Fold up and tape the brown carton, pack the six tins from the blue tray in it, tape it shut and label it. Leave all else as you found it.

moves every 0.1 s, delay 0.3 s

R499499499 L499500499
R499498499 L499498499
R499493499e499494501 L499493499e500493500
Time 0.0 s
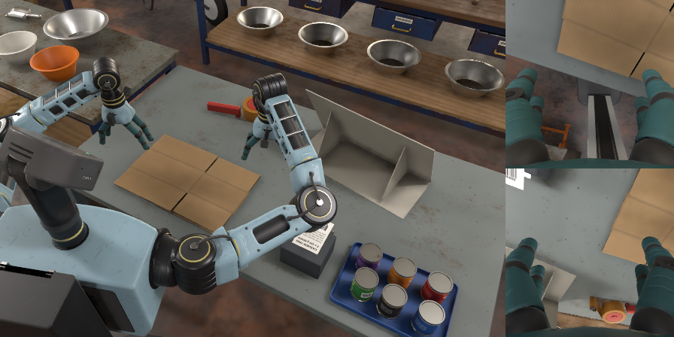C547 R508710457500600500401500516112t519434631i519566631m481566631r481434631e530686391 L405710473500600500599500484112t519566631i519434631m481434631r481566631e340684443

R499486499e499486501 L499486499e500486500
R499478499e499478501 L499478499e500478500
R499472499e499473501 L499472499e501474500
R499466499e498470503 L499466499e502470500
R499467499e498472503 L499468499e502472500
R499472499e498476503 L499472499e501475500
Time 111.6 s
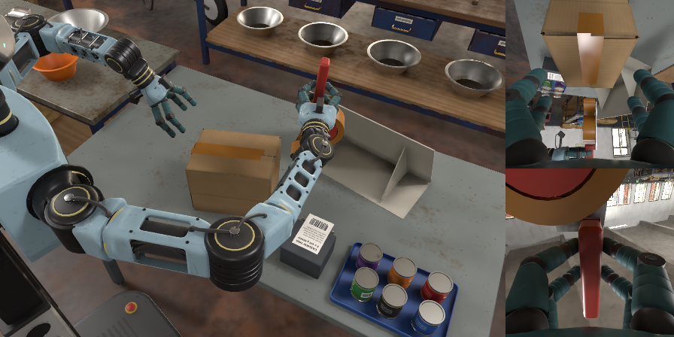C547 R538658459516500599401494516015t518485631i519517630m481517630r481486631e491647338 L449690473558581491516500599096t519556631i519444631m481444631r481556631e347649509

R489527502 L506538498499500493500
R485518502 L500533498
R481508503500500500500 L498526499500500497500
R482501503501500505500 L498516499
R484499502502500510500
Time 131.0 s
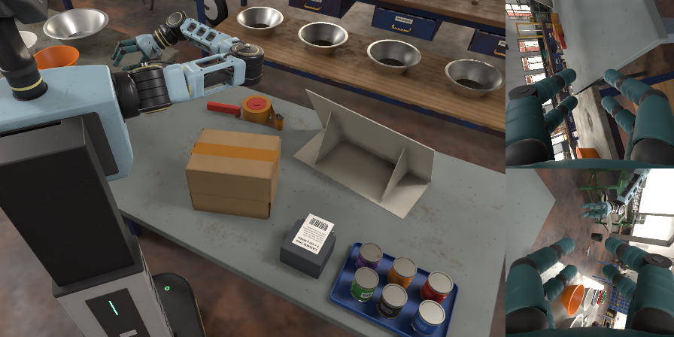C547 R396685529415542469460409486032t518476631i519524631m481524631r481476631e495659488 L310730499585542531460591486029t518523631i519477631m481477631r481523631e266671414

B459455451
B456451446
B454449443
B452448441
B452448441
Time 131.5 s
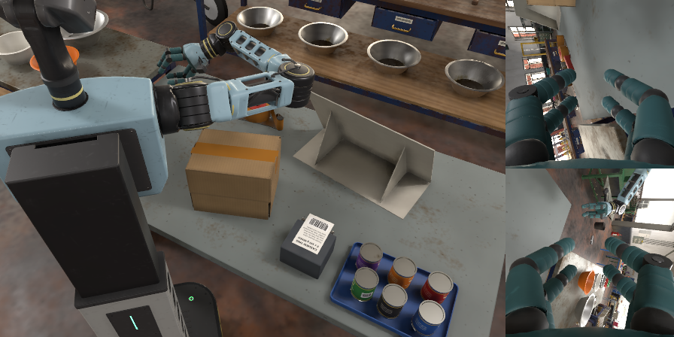C547 R436685517411542481459409491032t518476631i519524631m481524631r481476631e527659463 L346730499589542519459591491029t518523631i519477631m481477631r481523631e290671421

B453449443
B456451447
B460455451
B465460456
B470467463
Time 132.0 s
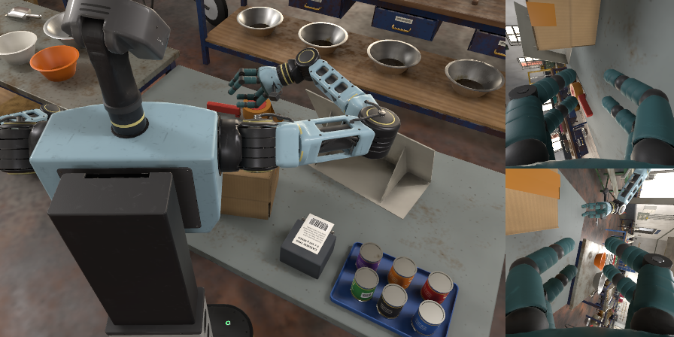C547 R491685490409542500458409500032t518476631i519524631m481524631r481476631e568659418 L399729491590543500457590500029t518523631i519477631m481477631r481523631e327671426

B477473471
B484481479
B491489488
hold
hold
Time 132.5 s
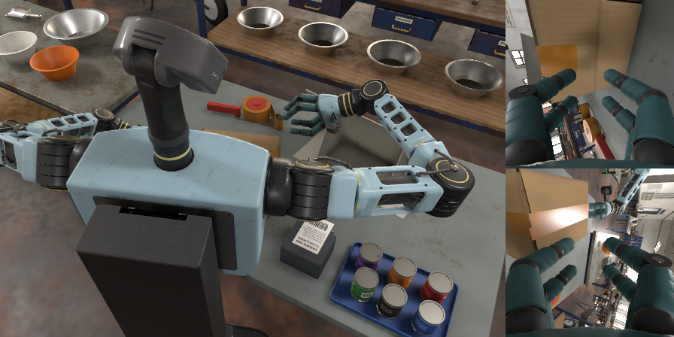C547 R525685463410542513459409506032t518476631i519524631m481524631r481476631e591659382 L435729479589543487458590507029t518523631i519477631m481477631r481523631e355671425

hold
hold
hold
R501521498
R501543499
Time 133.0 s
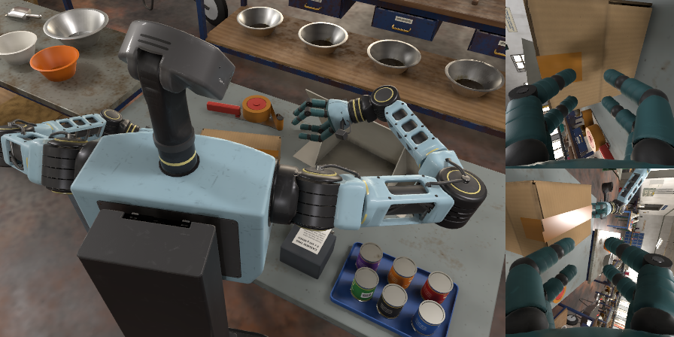C547 R529685460410542515459409507032t518476631i519524631m481524631r481476631e594659377 L439730477589542485458591507029t518523631i519477631m481477631r481523631e358671425

R500561500
R500564500
R500565499500499499500
R501564499
R501565499e489524513
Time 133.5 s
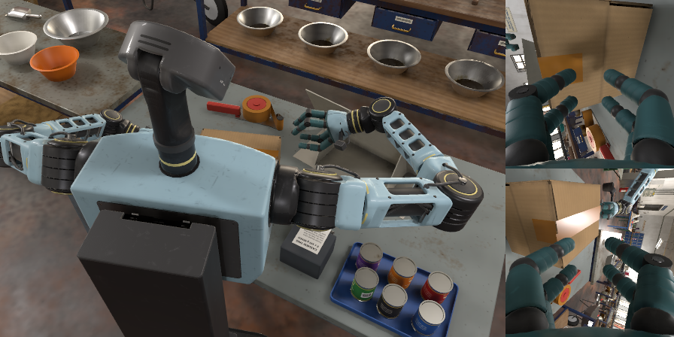C547 R529696460410542515459409507032t518476631i519524631m481524631r481476631e593662377 L439730477589543485458591507029t518523631i519477631m481477631r481523631e358671425

R500561499
R500542499
R500521499
R500505499
hold
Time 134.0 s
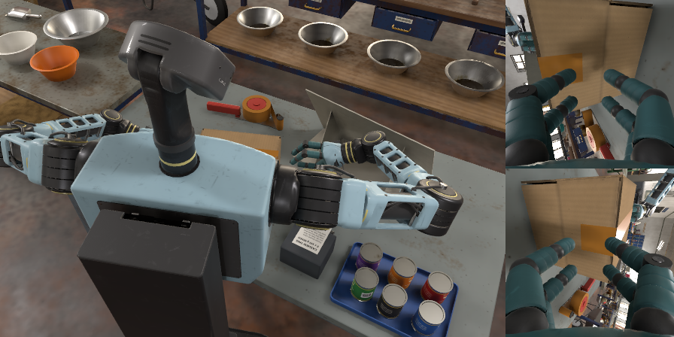C547 R530724460410541513459409506032t518476631i519524631m481524631r481476631e589673382 L439730477589543485458590507029t518523631i519477631m481477631r481523631e358671425

hold
hold
hold
R501499499
R501499499 L501499499
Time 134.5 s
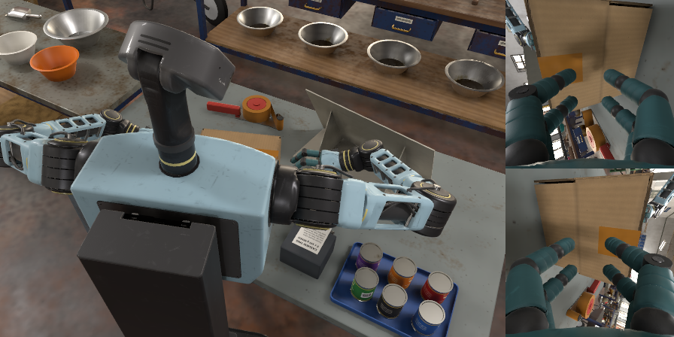C547 R529730460410542514458409507032t518476631i519524631m481524631r481476631e588675383 L439730477589542485458591507029t518523631i519477631m481477631r481523631e358671425

hold
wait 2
R490499501 L506500494
R480499502 L511500489500499500500
R475499503 L517500488
R477499502501501500500 L518499491
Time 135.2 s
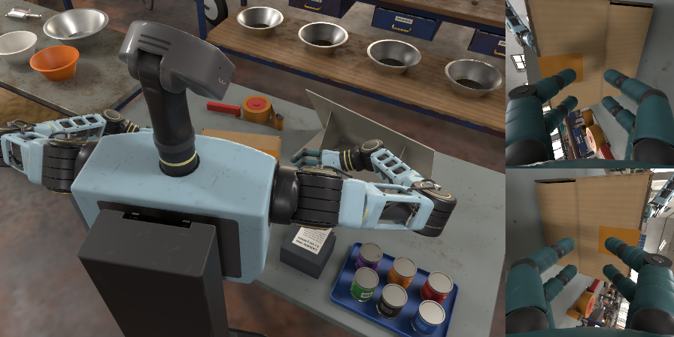C547 R530730460410542514458409507032t518476631i519524631m481524631r481476631e588675383 L439730477589542485458591507029t518523631i519477631m481477631r481523631e358671425

R483500502501501501500 L516499495500500499500
R487500501501501502500 L513500497499500498500
R491500501500500503500 L509500497499500497500
R494500500500500503500 L506500498500500497500
R495500499500500503500 L504500498500500497500i500498501
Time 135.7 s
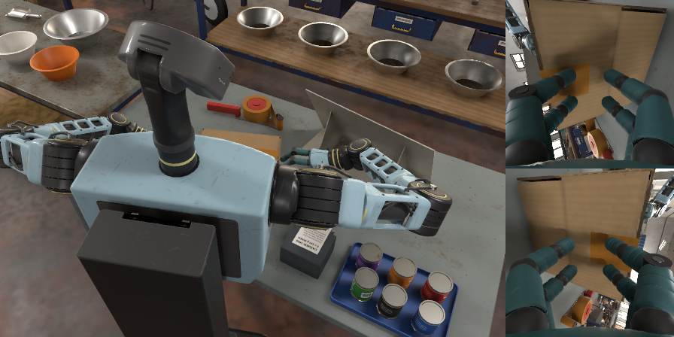C547 R521730462410542514458409506032t518476631i519524631m481524631r481476631e586677384 L446730474589542486458591507029t518523631i519477631m481477631r481523631e358671425

R496500499500500503500m500502501 L503501498500500497500e503508498
R496498499m500503502 L503498498499500498500i500496502
R497495499498499502500m500504502 L503494499497500498500i500495502m500497501
R497488499494499505500i500503501m500505502 L503487499493499497500
R497483499490500508500m500507502 L503483499488499496500i500493503m500496502e503505501
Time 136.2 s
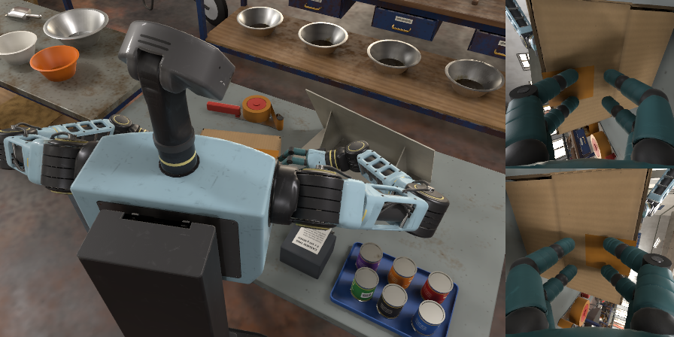C547 R519729462409538515463407506030t518476631i519522630m481522630r481476631e585679385 L448729473591538485462592506027t518523631i519480630m481479630r481523631e360673425

R496481499486501512500i500505501 L504481499483499494500i500492503m500495502e505511499
R495482500482501514500i500505501m500508502 L504483498478498493500e508517498
R494486500479502516500i500506502m500509503e491512507 L505486499475497492500i500491502m500495501e510521497
R494490500478503517500m500510503e488519503 L505490498473496491500i500491502m500495501e512523495
R493494499477504518500i500506502e485524498 L506494498472495491500i500490502e512525493
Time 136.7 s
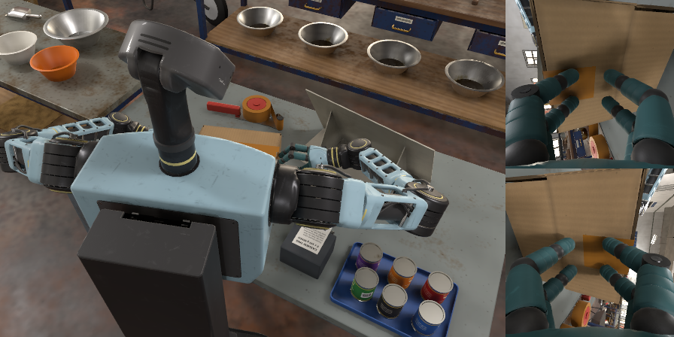C547 R519725462406531512471406516029t518476631i519522630m481520630r481476631e585679385 L448725473593531481467594494026t518523631i519480630m481479631r481523631e360675424

R492497498477505518500m500510502e484525495 L506497497472494491500m500495501e512525490
R492500497476506517500e484525493 L507500497472493493500i500490502e511524488
R492502497476506515500e485523491 L507503496473493494500e510523486
R493505497475504512500e486520493 L506505496473495498500e510520488
R493506498475502508500e486517496 L505506497474497502500e510517491
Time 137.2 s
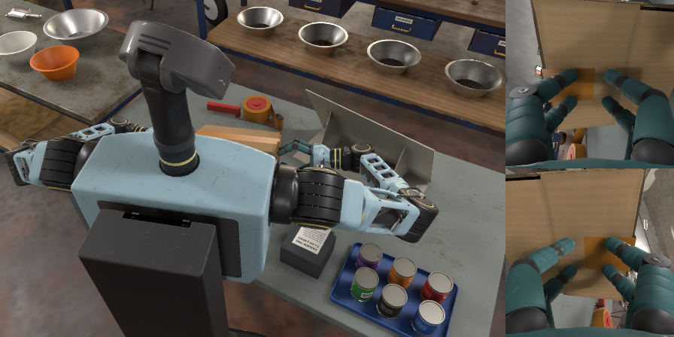C547 R518720463401511511496412547032t518476631i519525632m481524631r481476631e581686385 L449720473597510478481588457028t518523631i519478631m481476631r481523631e364684422

R494505498475500506500i500501500m500504501e488514498 L504505498474499505500i500493502m500501500e509513493
R494502498475499505500i500499499m500502501e489512498 L504503498474500505500i500494502e508512494
R495500498474499505500i500498499e494507500 L504501498474500505500m500503500e508511495
R495498498474499505500i500497499m500500501 L504500498474500505500i500495502m500503500e506507497
R495498498475499505500i500497500r500499501 L504500498474500506500t500502500m500503499
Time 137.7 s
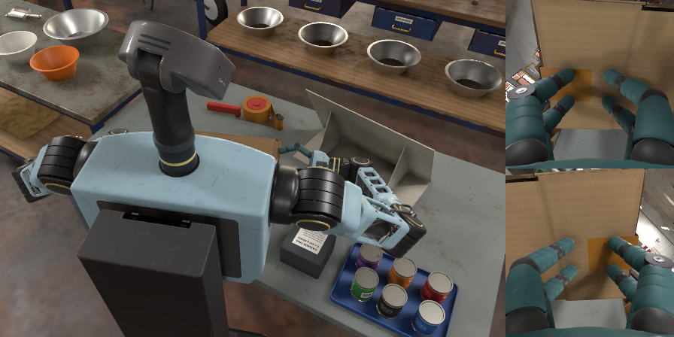C547 R518722462402500518514436576036t518476631i519528632m481528632r481477631e576693381 L449722473599499484488565425031t518522631i519475631m481473632r481523631e368692417

R495498498475498505500m500499501e496503502 L504500498474501506500t500502501i500496502m500503500
R494499498475498505500i500498500m500498501r500499501 L504500498474501506500i500497502m500501500e502502501
R494499498474499506500m500498501 L504500498474501506500m500501500e503503500
R494498498475499506500m500498501 L504500497474501506500i500497501
R494498498475499506500m500498501e498501502 L505500497474501505500i500497501
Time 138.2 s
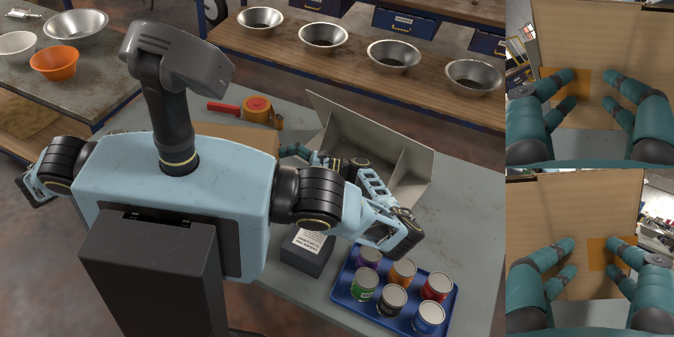C547 R518722462402501518517470594033t518476631i519525631m481527632r481476631e575694380 L449722473599499484485530406031t518522631i519475632m481476631r481523631e369694415

R494498498475499506500m500497500e495504501 L505500497474501505500
R494498498475499506500r500501500 L505500497474501506500i500498501e502501501
R494498498475499506500m500497500 L504500497474501506500t500502501e502502500
R494498498475499506500m500497500r500502500e497503502 L504500497474501506500t500502500
R494499499475500507500m500497500e495505501 L504501497474501506500i500499500
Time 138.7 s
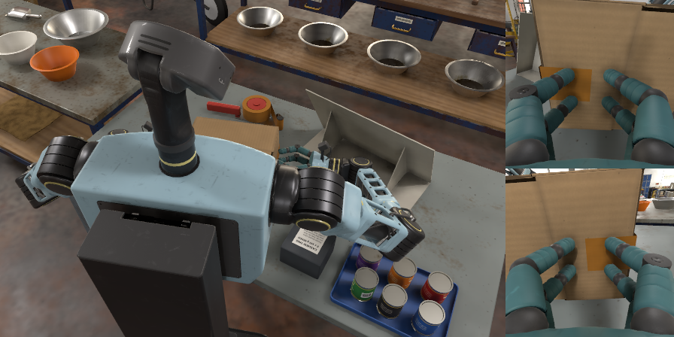C547 R518722462402501518518509598032t518476631i519524631m481526632r481475631e575694380 L449722473599499484483492402031t518523631i519475632m481477631r481523631e369695415

R495501499475501506500r500503500e496504500 L504503497474500506500e501500501
R496505498474505504500m500497500 L503507497475497508500e498501495
R497509497473509500500r500503500 L502511496475492512500e491498490
R498512497473513496500 L501513496476488516500t500502501
R499512496472515492500t500499501m500501500 L499513495477486520500i500501500
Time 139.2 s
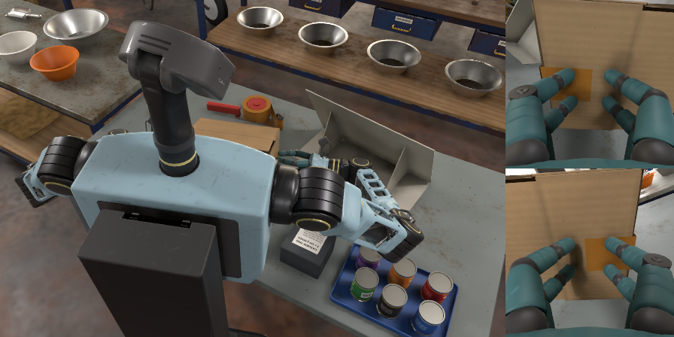C547 R517722461402501518516546587032t518476631i519524631m481525631r481475631e575695380 L449722473599499484485454413031t519523631i519476631m481477631r481523631e369694415

R499511496472516489500r500496502 L499512496478485522500i500502500
R499513496471516487500t500496502r500495502 L499514496478486524500t500505502i500502499r500501501
R500523497471514486500r500493502 L500524497478487525500
R500533498471512485500t500494502r500492502 L500534498479489525500r500502501
R499532499471510484500t501493502r500491503 L500532499480491525500t500508503r500503501
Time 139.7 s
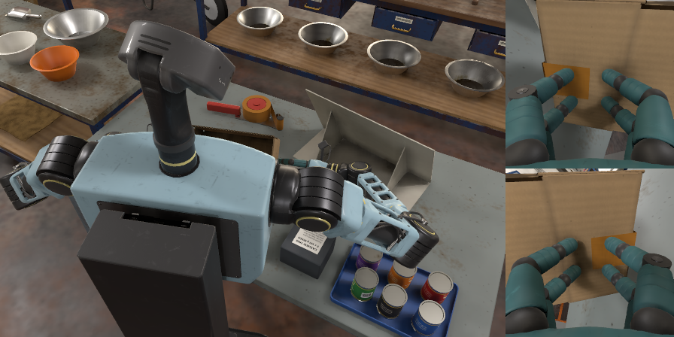C547 R518728461407518531533574558029t518479630i519524631m481523631r481481630e581689373 L448728473598518497512425435029t519520630i519475632m481477631r481522630e362690411

R499524500472508484500r500490503 L500523500480493525500t500509503
R499516500475506487500t501492501r500490502 L500516500481495522500r500504501
R499514501477504490500r500489502 L501514500482496518500t499511502
R499514501480502495500t500492501 L502514500484498513500t499511502r500504501
R498514501483500498500r500490501 L503514499485500508500t499511502r500504502
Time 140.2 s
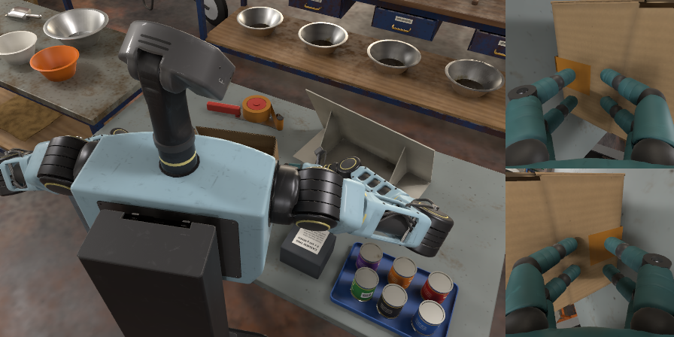C547 R519740460420551531557580516029t519479631i519524631m481524631r481480631e586681376 L447740473586551501548420465026t519519631i519477631m481477631r481521631e358682415

R497512501487500500500r500490501 L503512499488501504500t499511502
R497509500491500501500 L503509498491501502500r500504501
R496507500 L504506498t500511502
R496507499 L504506497t500511501
R496508499r500491502 L504507497
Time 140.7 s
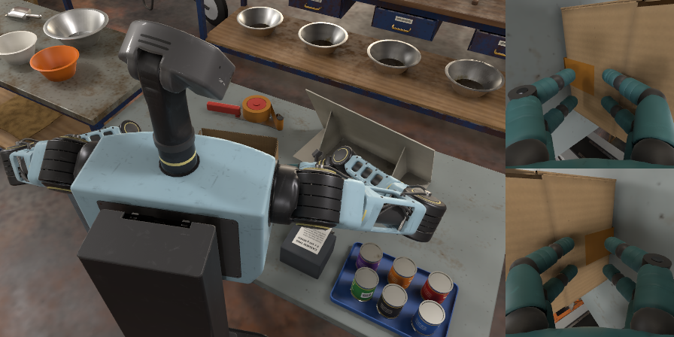C547 R520746460425564516564577492033t519475631i519524631m481524631r481476631e584681384 L446746474576564489563423486028t518521631i519477631m481477631r481522631e362682421

R496509499t500496501r500492502 L504509497
Rt500498500i500498499m500498499r500496501
R496505500t500504499i500493498m500493498r500505499 L504506498
R501503499t500508498i500488497m500488497r500511498 L500503499
R508501497t500508498i500489497m500489497r500511497 L493501500t499506502r500501500
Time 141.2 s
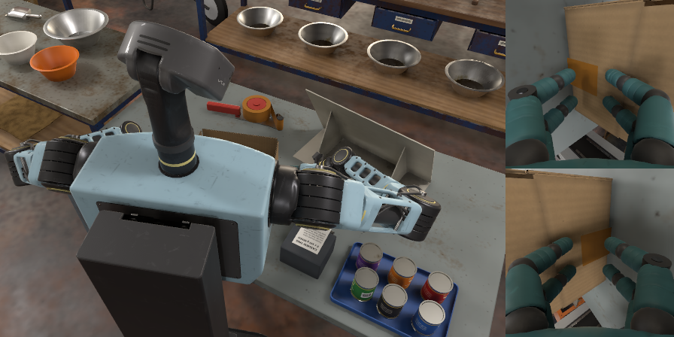C547 R520748460424563514563577489034t519474631i519524631m481524631r481475631e583683386 L446748474576564487563423489032t519525631i519477631m481477631r481525632e364684422

R521498495i500495499m500495499r500507499 L481498502r500498499
R528495493500500499500t500495502i500509502m500509502r500493502 L471495504t500496500
R524496494 L476496503t501493499
Lt501493499
Lr500499500
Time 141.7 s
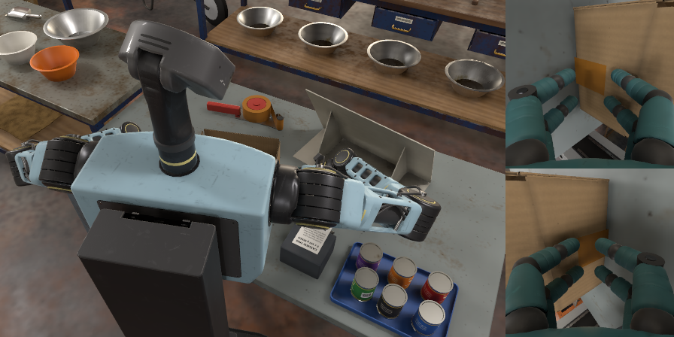C547 R523749460424564513563577489015t519482629i519513628m481513628r481485628e583683385 L444750474576564487563423489038t518531633i519477631m481477631r481526632e364684422

Lt500498499
hold
hold
Rm500501500
hold
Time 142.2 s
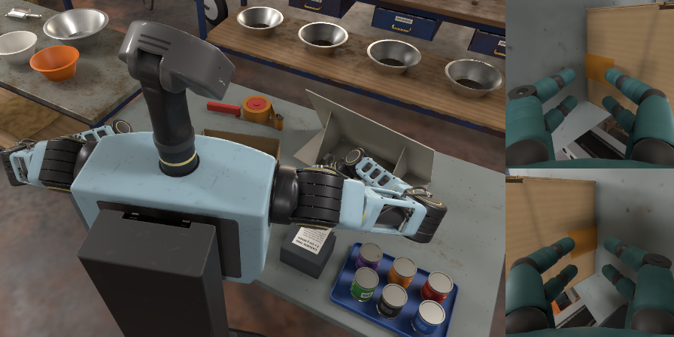C547 R529749459425564513563577489031t519476631i519523631m481523631r481477631e585681383 L438749475576564486563423489031t519524632i519477631m481477631r481524631e362682421

R500500498
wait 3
R510493490499500497500t500494500i500506500m500506500r500494500 L499493499511509500500t500506500i500494500m500493499r500506500e497494502
R522487481497500495500t500482500i500518500m500518500r500482500 L499487500521518500500t500518500i500482500m500482499r500518500
R531483474496501493500t500477500i500524500m500523500r500476500 L499482501530526500500t500529500i500471500m500471500r500529500
R533482472495500493500 L500481501531528500500t500535500i500463500m500463500r500537500
R533482472495500492500 L499480502531529500500t500524500i500474500m500474500r500526500
